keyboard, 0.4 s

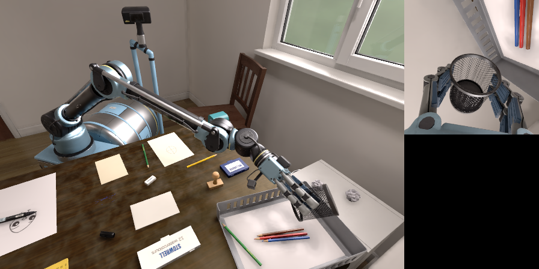R 298 496 355, 59 23 -78, 53 61 58, 79. Camera 647, 0 59 81, 100 -1 0

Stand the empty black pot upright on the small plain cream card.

> a79 r3 w33 k8 q2 j14 x10
